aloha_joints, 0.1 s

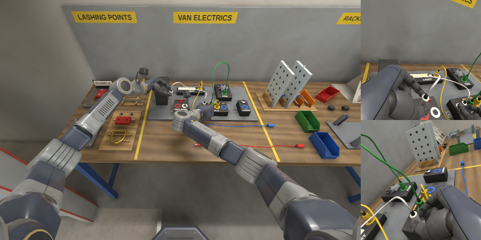R joints -1 51 -63 51 -24 -86 163, 691 -122 63, 85 -4 -53, -1 -100 6, 1, tips 21 36 124, 16 59 126, 7 45 63, -10 43 56, -22 42 51. L joints 27 62 -61 56 87 -40 21, 697 51 150, 3 -79 -62, -100 1 -6, 4, tips 15 -34 124, 16 -60 125, 7 -44 64, -10 -42 57, -22 -41 51. Torso joints 554. Base. Head 0 49. Camera 109 1 613, 66 0 -75, 0 -100 0
[0.464, 1.075, -1.072, 0.978, 1.512, -0.703, 0.368, 0.04, 0.015, -0.034, 0.124, 0.016, -0.060, 0.125, 0.007, -0.044, 0.064, -0.010, -0.042, 0.057, -0.022, -0.041, 0.051, -0.019, 0.883, -1.096, 0.886, -0.421, -1.498, 2.841, 0.01, 0.021, 0.036, 0.124, 0.016, 0.059, 0.126, 0.007, 0.045, 0.063, -0.010, 0.043, 0.056, -0.022, 0.042, 0.051, 0.554, 0.000, 0.000, 0.000, 0.000, 0.848]

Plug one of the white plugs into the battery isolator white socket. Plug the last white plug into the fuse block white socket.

[0.397, 1.039, -1.058, 0.914, 1.536, -0.640, 0.309, 0.00, 0.016, -0.040, 0.122, 0.016, -0.054, 0.123, 0.007, -0.044, 0.064, -0.011, -0.043, 0.057, -0.021, -0.041, 0.051, -0.028, 0.882, -1.092, 0.861, -0.405, -1.483, 2.844, 0.00, 0.018, 0.061, 0.113, 0.021, 0.032, 0.113, 0.007, 0.045, 0.063, -0.010, 0.043, 0.056, -0.022, 0.042, 0.051, 0.553, 0.000, 0.000, 0.000, 0.001, 0.848]
